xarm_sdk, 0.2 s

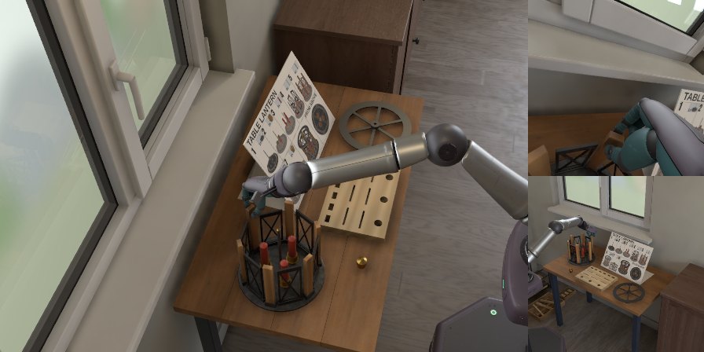R 823 53 199, 17 19 -97, 84 -55 4, 2, tips 15 33 124, 16 55 126, 6 45 62, -11 43 56, -22 42 50. Base. Camera 410 1055 1631, 22 -60 -77, -96 -28 -5
arm.set_servo_cartesian([823.1, 52.7, 199.4, 177.4, -14.5, 57.4])
arm.set_gripper_position(18)
arm.move_thumb(15.2, 33.1, 124.1)
arm.move_index(16.1, 54.9, 125.8)
arm.move_middle(6.4, 45.3, 62.4)
arm.move_ring(-10.5, 43.3, 55.6)
arm.move_little(-22.1, 41.7, 50.5)
base.move(0.0, 0.0, 0.0)

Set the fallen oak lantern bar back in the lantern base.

arm.set_servo_cartesian([824.9, 52.5, 197.4, 177.3, -14.5, 57.4])
arm.set_gripper_position(0)
arm.move_thumb(16.1, 46.7, 120.0)
arm.move_index(18.2, 42.7, 121.4)
arm.move_middle(6.4, 45.3, 62.3)
arm.move_ring(-10.4, 42.8, 56.0)
arm.move_little(-21.3, 40.8, 51.2)
base.move(0.1, 0.0, 0.0)
